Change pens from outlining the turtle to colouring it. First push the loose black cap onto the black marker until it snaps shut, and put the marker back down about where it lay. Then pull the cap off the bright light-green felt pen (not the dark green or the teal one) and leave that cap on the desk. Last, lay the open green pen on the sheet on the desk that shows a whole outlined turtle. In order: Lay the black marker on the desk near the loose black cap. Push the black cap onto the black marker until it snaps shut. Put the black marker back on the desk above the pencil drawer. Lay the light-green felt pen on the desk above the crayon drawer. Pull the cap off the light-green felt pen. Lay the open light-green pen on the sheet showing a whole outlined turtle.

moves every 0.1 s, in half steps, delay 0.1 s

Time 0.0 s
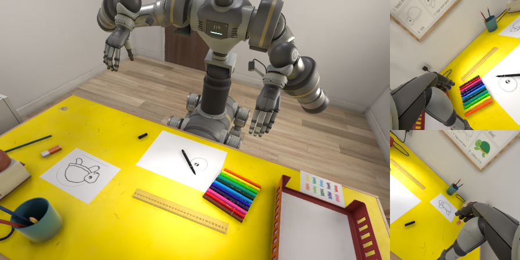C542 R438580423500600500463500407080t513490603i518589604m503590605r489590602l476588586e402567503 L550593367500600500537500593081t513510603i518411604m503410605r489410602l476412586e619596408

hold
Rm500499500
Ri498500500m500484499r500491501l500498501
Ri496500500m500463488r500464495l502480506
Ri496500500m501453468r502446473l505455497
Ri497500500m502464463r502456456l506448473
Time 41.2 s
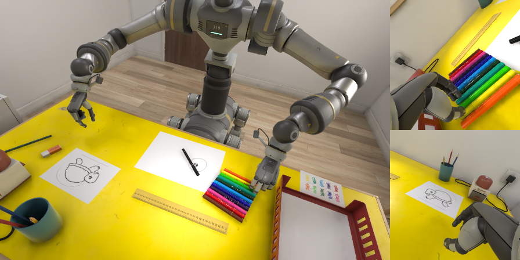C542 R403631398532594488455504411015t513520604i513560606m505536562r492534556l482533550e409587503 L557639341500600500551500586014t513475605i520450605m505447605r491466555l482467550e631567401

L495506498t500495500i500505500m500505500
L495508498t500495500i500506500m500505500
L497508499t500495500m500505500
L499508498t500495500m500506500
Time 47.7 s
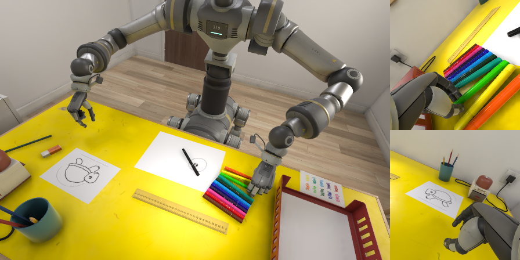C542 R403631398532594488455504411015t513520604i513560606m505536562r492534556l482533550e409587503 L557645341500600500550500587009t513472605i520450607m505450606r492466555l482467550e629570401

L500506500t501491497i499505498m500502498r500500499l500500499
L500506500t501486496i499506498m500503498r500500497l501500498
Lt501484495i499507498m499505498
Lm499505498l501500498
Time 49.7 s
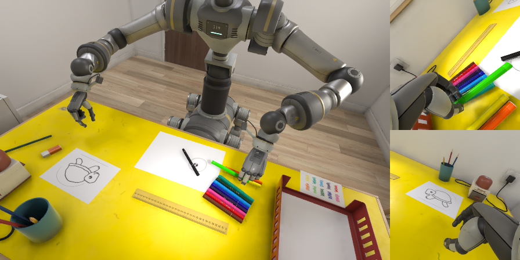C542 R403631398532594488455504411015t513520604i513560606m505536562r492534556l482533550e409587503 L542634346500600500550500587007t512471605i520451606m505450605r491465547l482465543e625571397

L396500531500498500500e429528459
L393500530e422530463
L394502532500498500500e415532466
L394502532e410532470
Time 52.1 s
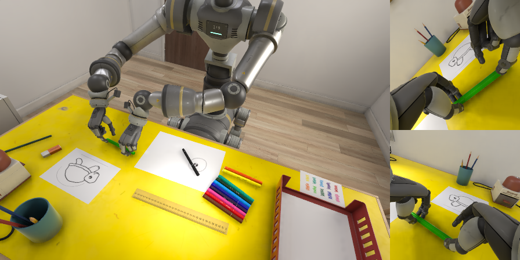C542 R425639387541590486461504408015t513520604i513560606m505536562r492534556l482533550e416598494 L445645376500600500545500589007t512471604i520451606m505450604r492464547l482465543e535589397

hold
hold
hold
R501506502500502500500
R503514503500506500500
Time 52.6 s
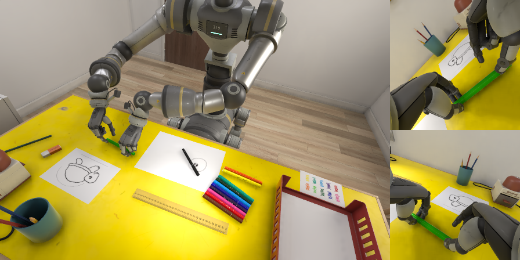C542 R425639387541590486460504408015t513520604i513560606m505536562r492534556l482533550e416598494 L445645376500600500545500589007t512471604i520451606m505450604r492464547l482465543e535589397

R503520503497506499500
R503522503497504499500
R501522502500502500500
R500516500
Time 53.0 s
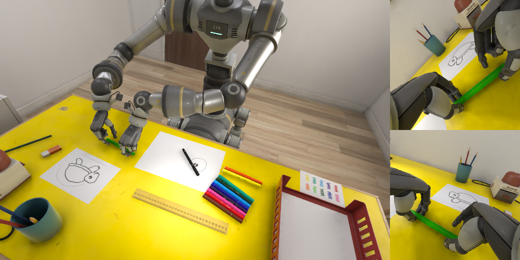C542 R425644388541590484457503410015t513520604i513560606m505536562r492534556l482533550e417600495 L445645376500600500545500589007t512471604i520451606m505450604r492464547l482465543e535590397

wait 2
R500500500
hold
R500502500
R500506500 L500506500
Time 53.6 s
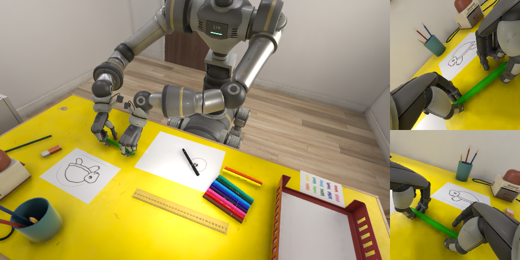C542 R425645388541590484457503410015t513520604i513560606m505536562r492534556l482533550e417600495 L445645376500600500545500589007t512471604i520451606m505450604r492464547l482465543e535590397

R500510500 L500512500
R500510500 L501516502
R500510500 L501518502
R500512500
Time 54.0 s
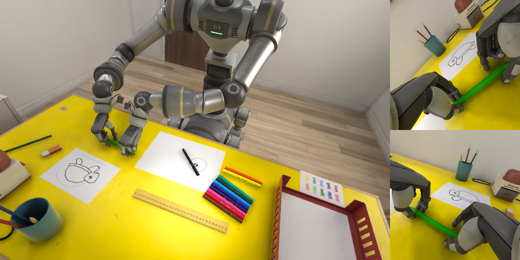C542 R425646388541590483457502410015t513520604i513560605m505536562r492534556l482533550e418601495 L445646376500600500545501589007t512471604i520452605m505450604r492464547l482465543e535590398

hold
Ri499500500
hold
Rt500502500i499499500 Lt502483494i499509497m500507497
Rt500505500i500496500 Lt504472487i498515494m499512494r500501501l500500501
L502516499t506463479i496520491m499517491
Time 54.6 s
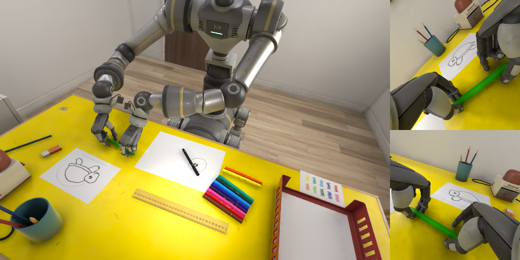C542 R425646388541590483457502410013t513522604i513559605m505536562r492534556l482533550e418601495 L445646376499600500545500589007t512470604i520452605m505451604r492464547l482465543e535590397

R501512502t500504500i500495500 Lt506463478
R501514502t500499500 L502514499r500499499
Ri500494500 Ll500500499
hold
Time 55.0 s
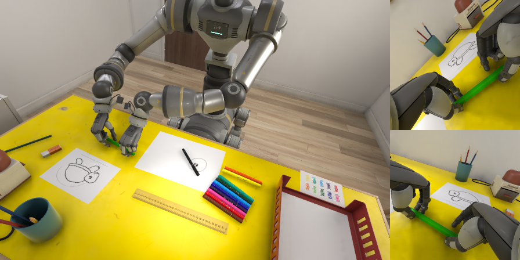C542 R425646387541590482457502410012t513522605i513557606m505536562r492534556l482533550e418601495 L445646376500600500545500589005t511470604i522453605m504451604r492464547l482465543e535590397

Ri500493500
R503516503i500492499 L501516502
Ri500491499
Ri501490499
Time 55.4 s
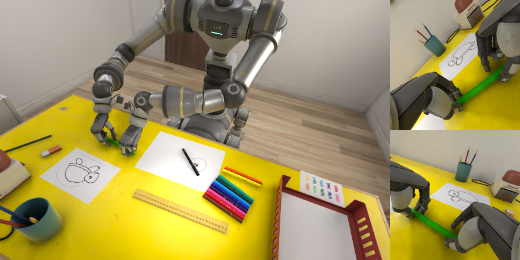C542 R425646387541590482457501410010t513522605i513553606m505536562r492534556l482533550e418601495 L445646376500600499545501589005t511470604i522453605m504451604r492464547l481465542e535590397

hold
Ri501491499
Rt500507498i500490497
R502516504t502522493i504478489m500500498r500500498l501500498 L502518499
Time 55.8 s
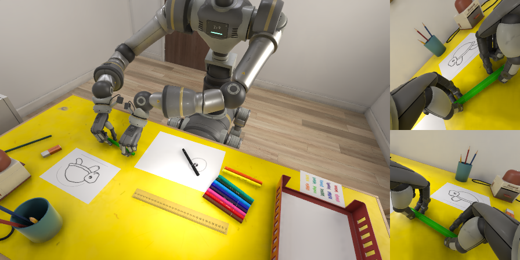C542 R425646387541590482457502410006t513522604i514546606m505536562r492534556l482533550e418601495 L445646376500600499545501589005t511470604i522453605m504451604r492464547l481465542e535590397

Rt504534484i507469479m500500497
R501516502t504537481i508468476r500500497
Rm500500497l501500498
Rm500500497r500500498 L503516501
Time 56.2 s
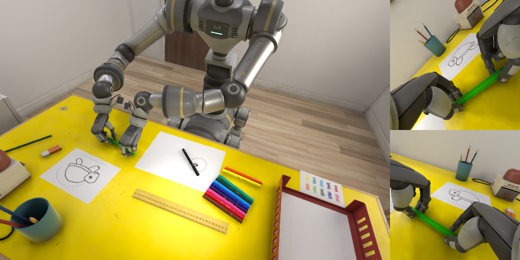C542 R425646388541590483457502410002t514525604i514543604m505536558r492534553l483533548e418601495 L445646376499600499545501589005t511470604i522453605m504451604r492464547l481465542e535590397

Rr500500498l500500498
Ri507469478m500500497r500500498l500500498 Lt507463478i494520490
R501516502
R495516504m500500498r500500498l500500498 L502518499
R490516507
R482518513m500501498r500500498l500501498
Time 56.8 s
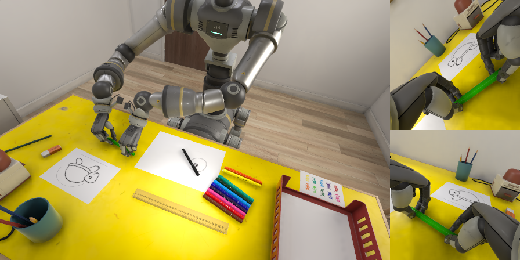C542 R425646388541589483457502410002t515525604i514543604m505537555r492534550l482533545e418601495 L445646377499600500545501589005t511470604i520453605m504451604r492464547l481465542e535590398

R472518517
R468518521 L504520498
R464518523t502536481i507468477r500501499l500501499
R470520520
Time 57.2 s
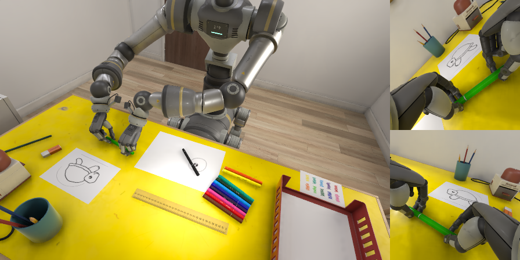C542 R420646390541589482457502410003t515525604i515543604m505538553r492534548l482534543e416599497 L444646377499600500546501589005t512470604i520453605m504451604r492464547l481465542e535590398

R472520517
R472520517
R474520516r499501499 L508522494
R478520514
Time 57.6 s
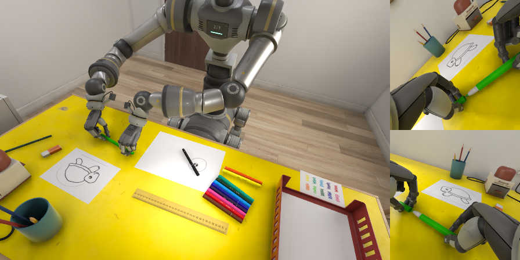C542 R415646393541589482457502410003t515525604i515543604m505538553r492535548l482535543e415596499 L444646377499600500546501589005t512470604i520453605m504451604r492464547l481465542e535590398

R482520513
hold
hold
hold
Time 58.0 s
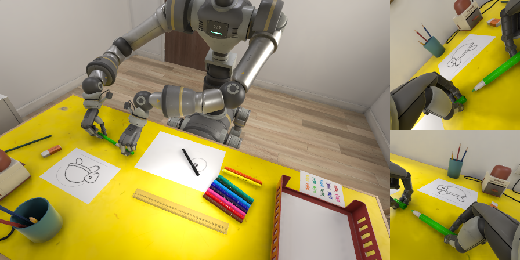C542 R413646394541589482457502410003t515525604i514543604m505538553r491536547l482535543e414596500 L444646377499600500546501589005t512470604i520453605m504451604r492464547l481465542e535590398

L498504496500500500500
hold
hold
hold
L497502499
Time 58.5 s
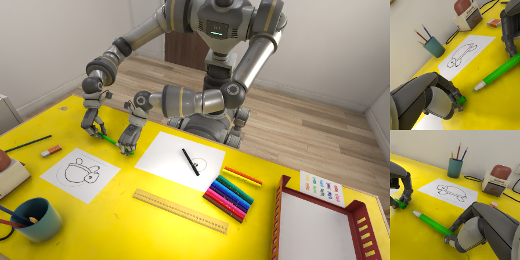C542 R413646394541589483457502410003t515524604i514543604m505538553r491536547l482535543e414596500 L444645377498600499546501589005t512470604i520453606m504451604r492464547l481465542e535590398

hold
hold
hold
hold
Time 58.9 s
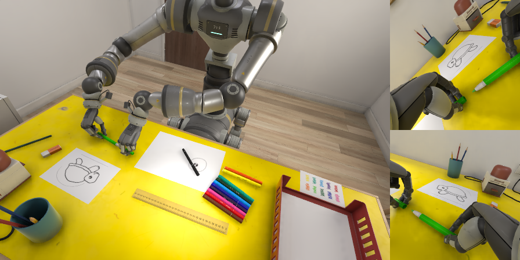C542 R413646394541589483457502410003t515524604i514543604m505538553r491536547l482535543e414595500 L444645377499600499546501589005t511469604i520453606m504451604r492464547l481465542e535590398

Rt502532485i506473482r500501500 Lt503480492i498511496m500509496
Rt501528488i505476485 Lt500501500i500501500m500501500
Rt500525490i504479488 Li500499500m500499500
Rt500523491i504480489
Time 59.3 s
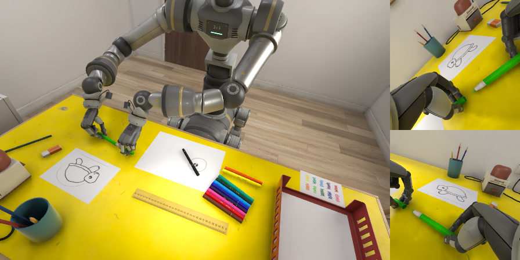C542 R413646394541589483457502410003t515524604i514543604m505538553r491536547l482535543e414595500 L444645377499600499546501589009t511473605i520452606m504450605r492464547l481465542e535590398

Rt500522492i503482490 Lt500499499i500499499m500499499
Rt500521493i503483491 Li500499500m500499500
Rt500520493i503484492 L499504498t500504500i500495500m500495500
Rt499520494 Lt501508500i499490499m500490500r500500501l500500501
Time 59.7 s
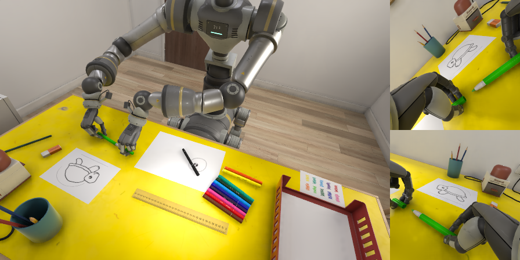C542 R413646394541589483457502410004t515524604i515543604m505538553r491536547l482535543e414595500 L444645377499600499546501589012t511473604i520449606m504448605r492464547l481465542e535590398

Rt499519494i502485493 Lt502511500i499490499m500489500r500502505l501502504
Lt501507500i500493500m501493500r500501504l500501503
Lm501498500r500502506l501501505
Lm501501500
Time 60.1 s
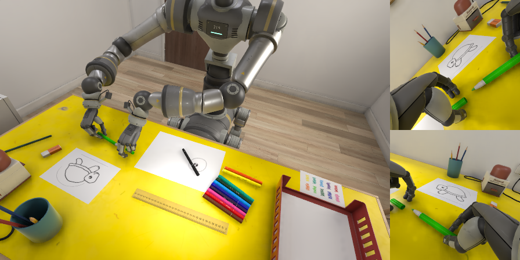C542 R412646394541590483457502410004t516523604i516543604m505538553r491536547l482535543e414595500 L444645377499600499546501589031t512482604i520439605m505438605r492465551l482467546e535590398

R502518504t498519494 L501508497r500501504l501501503
R503514503i501486493 L505514498501498497500
R503508501 L505510498l500500501
R504502500 L502500499i500501500l500500501
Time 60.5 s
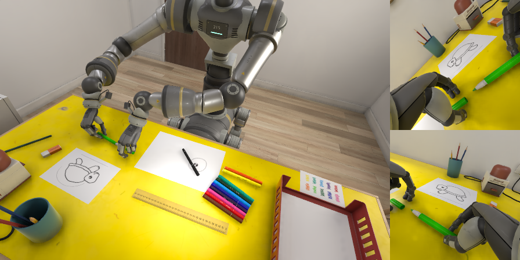C542 R412646395541590483457503410004t515524604i515543605m505538553r491536547l482535543e414595500 L444646377499600500545501589031t513482604i520439605m506439605r492466555l482467549e535590398

R504492494 L502486499501500497500t500495500i499504500m500502500
R501480487 L504468498t501490498i499506499m500504499r500500498l500500498
R493472470t502514496i501486494 L515454493t500500501i500499500m500500501r500500501l500500501
R486474449t503508498i500491496 L534452487t500504501r500500501l500500501
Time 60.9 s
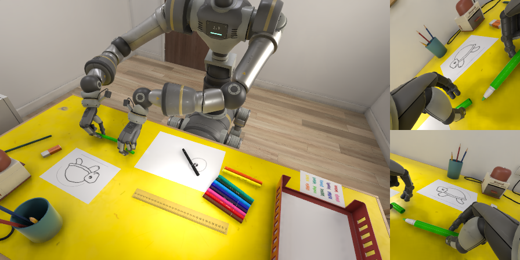C542 R412642391541590484457503410003t511525604i517544605m505538553r491536547l482535543e413595498 L446639376500600500545500589021t513476603i520443605m506441604r492466554l482467549e537588395

R479484424t504506499i498492497 L556452477m500498501r500500501l500500501e555480460
R475496404t505506499 L572450470e572478455
R476504397t505508498 L581450466e581480460
R477508399t503509498 L586448466e583480465
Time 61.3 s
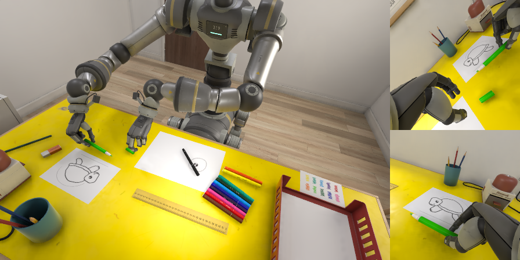C542 R407640373542590484457503410005t515524604i514544605m505538553r491536547l482535543e417597477 L460628370500600500545500589030t513482605i520439605m506440605r492466556l482467550e551584387

R479514419t501511497i502490496 L582450468e581478470
R487522447t500512497i502488495 L576454468e573476478
R492526473t500514496i502486494 L561462475e559480485
R498522490t500512497i502488495e503492483 L543474483
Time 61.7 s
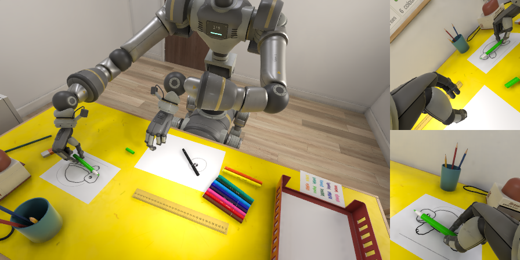C542 R404643360541590484457503410004t515524604i514544605m505538553r491536547l482535543e423595461 L476618364500600500545500589030t513482605i520439605m506440605r492466556l482467550e567579382

R497520499t500510498i502490496e492490497 L525488491
R496512502t500507498i501492497e492492501
Re496496502 L502502499
Rt500508498
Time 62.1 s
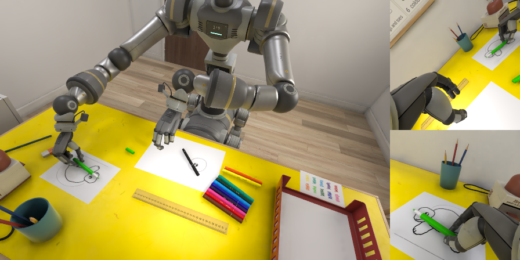C542 R404646360541590484457503410005t515524604i514544605m505538553r491536547l482535543e421593461 L480616363500600500545500589030t513482605i520439605m506440605r492466556l482467550e570578381

Rt500508498
R500504500
Rl500500501
Rt501510498i502491496
Rt501512497i502489495
Rt501513496i503488494
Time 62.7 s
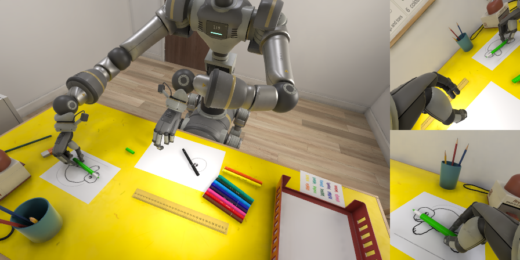C542 R404646360541590484457503410004t515524604i514544605m505538553r491536547l481535543e421593460 L479616363500600500545500589030t513482605i520439605m506440605r492466556l482467550e570578381

Rt501515496i503486494l500500499 L499502498
Rt500513496i501488494
Rt501511497i498489495
Rt501513497i498487494
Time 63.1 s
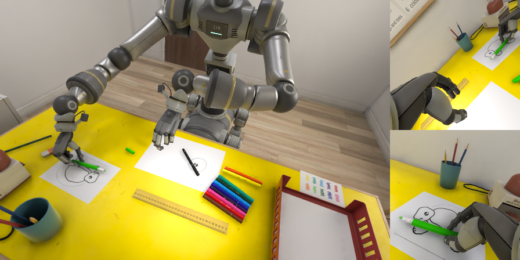C542 R404646360541590484457503410004t515524604i516544605m505538553r491536547l481535543e422593460 L479616363500600500545500589030t513482605i520439605m506440605r492466556l482467550e570578381

Rt501510498i500489496
Rt500503499i500496498
Rt500500499i502500500
Ri502501500
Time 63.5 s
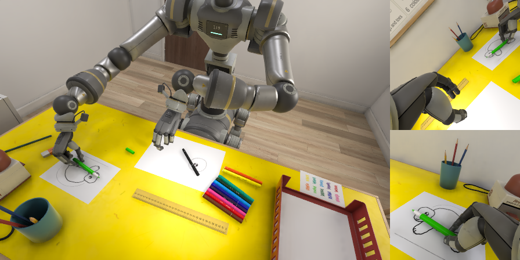C542 R404646360541590484457503410005t515523605i514544605m505538553r491536547l481535542e422593460 L479616363500600500545500589030t513482605i520439605m506440605r492466556l482467550e570578381

Rt500499500i501501500
Ri501502500
Rt500497500i500504500
Rt499493500i499511500m500499503r500499502l501499502
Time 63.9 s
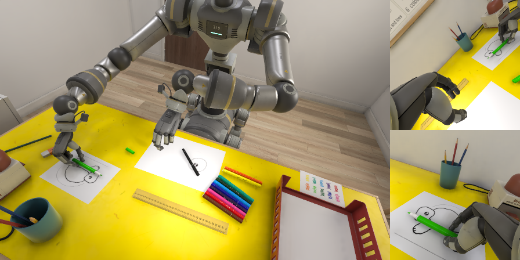C542 R404646360541590484457503410007t515522604i516546605m505538553r491536547l481535542e422593460 L479616363500600500545500589030t513482605i520439605m506440605r492466556l482467550e570578381

Rt498490500i499517500m500499506l501499504
Rt497490500i498518500m500499506r500498505
Ri497515500m500500505r500499503l501499505
Rt499500500i497510500m500500504
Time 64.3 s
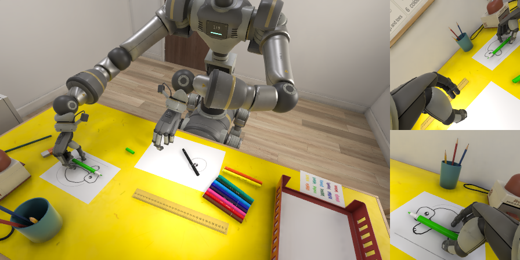C542 R404646360541590484457503410024t513512604i515561605m505536559r491535551l482534546e422593460 L479616363500600500545500589030t513482605i520439605m506440605r492466556l482467550e570578381

Rt500506500i497500500r500499504l500499503
Rt500511499i499495500m500500501r500499503l500500501
Rt501516498i501487499m500500498r501500500l500501499
Rt502518496i502482497m500500497r500500498l501500498
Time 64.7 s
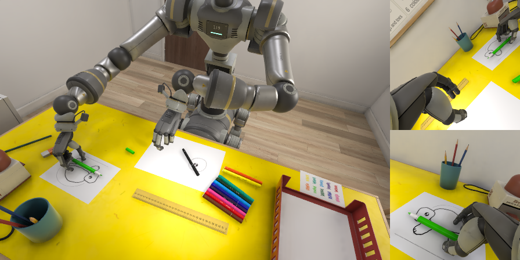C542 R404646359541590483457503410018t513519604i513563605m505536562r491534554l482533549e422593460 L479616363500600500545500589030t513482605i520439605m506440605r492466556l482467550e570578381

Rt502515497i502484497l501500498
Rt499491502i498507502m500500502r500500502l500500501
Rt499486503i498512503m500500502r500500502
R500496500t499485502i498513502
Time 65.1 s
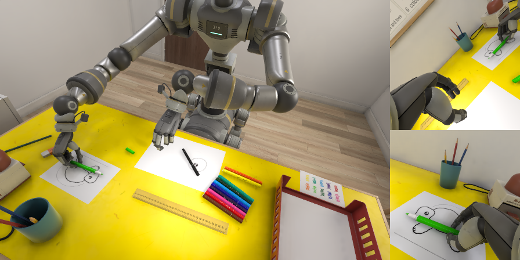C542 R404646360541590484457503410006t513526603i514553604m505536560r492534553l482533548e422593461 L479616363500600500545500589030t513482605i520439605m506440605r492466556l482467550e570578381

R500490500t499494500i498511501m500500502r500500501l500500501
R501476502t500499500i499507501r500500501
R501458506501500502500t500502500i499500500
R501446522503500507500i500496500
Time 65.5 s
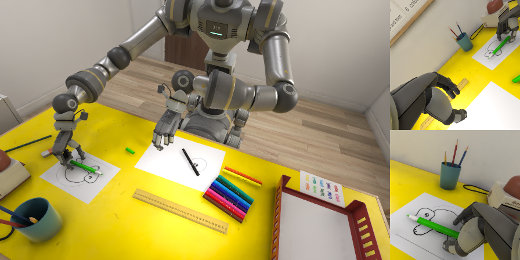C542 R404642360541590484457503410022t513516604i512566606m505536563r492534555l482533550e419592463 L479616363500600500545500589030t513482605i520439605m506440605r492466556l482467550e570578381

R502440539506500513500i501495499
R502434554507500516500
R504428562510500517500
R504432564510498517500
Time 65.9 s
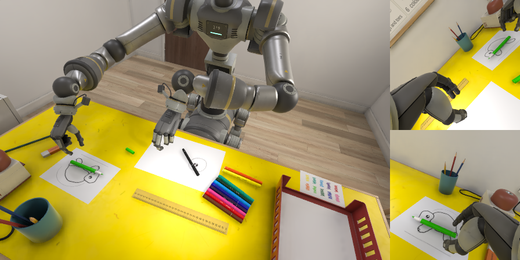C542 R404629369531594488457503410018t513518605i513561605m505536563r492534555l482533550e411585475 L479616363500600500545500589030t513482605i520439605m506440605r492466556l482467550e570578381

R506440557509498516500
R504456542508500512500
R503470525503500507500
R500486511502498504500
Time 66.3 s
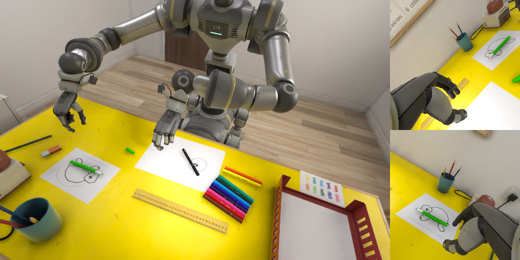C542 R405617380521598493456503410018t513518605i513561605m505536563r492534555l482533550e406580483 L479616363500600500545500589030t513482605i520439605m506440605r492466556l482467550e570578381

hold
hold
R500502500
hold
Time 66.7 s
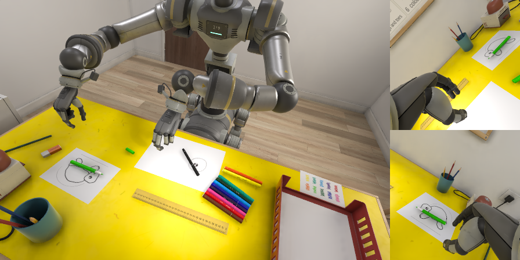C542 R405616381520598494457503410018t513518605i513561605m505536563r492534555l482533550e406579484 L479616363500600500545500589030t513482605i520439605m506440605r492466556l482467550e570578381

hold
R500500500
hold
hold
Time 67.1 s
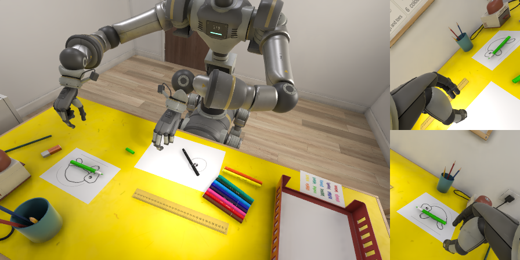C542 R405616381520598494457503410018t513518605i513561605m505536563r492534555l482533550e406579484 L479616363500600500545500589030t513482605i520439605m506440605r492466556l482467550e570578381

hold
hold
hold
hold
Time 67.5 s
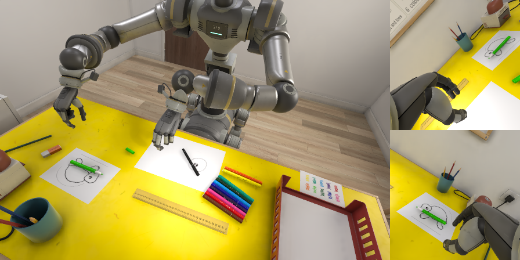C542 R405616381520598494457503410018t513518605i513561605m505536563r492534555l482533550e406579484 L479616363500600500545500589030t513482605i520439605m506440605r492466556l482467550e570578381

done
